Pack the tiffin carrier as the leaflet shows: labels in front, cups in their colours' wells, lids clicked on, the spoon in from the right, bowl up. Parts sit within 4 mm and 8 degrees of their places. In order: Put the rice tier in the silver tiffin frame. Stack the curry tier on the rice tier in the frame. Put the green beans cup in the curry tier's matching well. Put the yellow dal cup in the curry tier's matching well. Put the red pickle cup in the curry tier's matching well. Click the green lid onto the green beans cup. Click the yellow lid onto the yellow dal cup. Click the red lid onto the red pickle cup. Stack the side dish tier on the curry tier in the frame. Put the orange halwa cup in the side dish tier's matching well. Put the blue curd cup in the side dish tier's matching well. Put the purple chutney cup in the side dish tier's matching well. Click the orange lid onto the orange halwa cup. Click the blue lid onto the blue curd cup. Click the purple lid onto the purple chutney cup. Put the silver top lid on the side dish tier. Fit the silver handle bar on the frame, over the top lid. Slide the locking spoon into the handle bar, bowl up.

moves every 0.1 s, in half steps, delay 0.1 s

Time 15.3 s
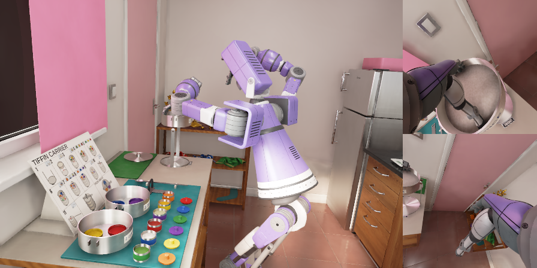C514 R558535730500600500425500566096t515488623i521606624m504606625r487607622e639518684 L474586684506600498596494474096t515521617i521369606m504372610r488371606e482553606

Lr495482484
hold
Li499501500m498474477
Lr495482483
Lt511537463
Lr495481483
hold
Lr495481482
L499504502
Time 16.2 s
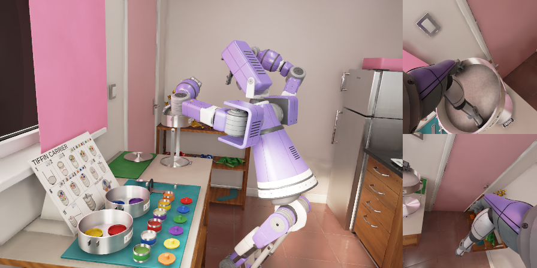C514 R558535730500600500425500566096t515488623i521606624m504606625r487607622e639518684 L474586684506600498596494474096t515520617i521371607m504371610r488370605e482553606

L501516503501500503500m499475478e499502502
L501526503r495481482e497508497
L500530500m499476478e495514496
L498534499r495481481
L500536500
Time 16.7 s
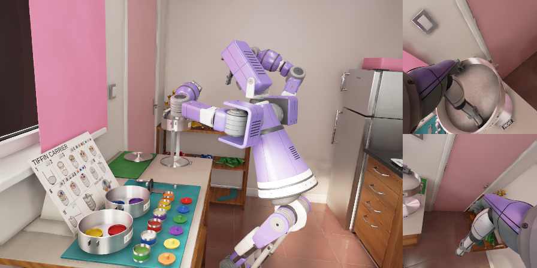C514 R558536730500600500425500566096t515488623i521606624m504606625r487607622e639518684 L474593685505600499596495474096t515520617i521371607m504371610r488370605e481556605

L500536500
L501548498
L501552498r495481481
L501558498
L500558500
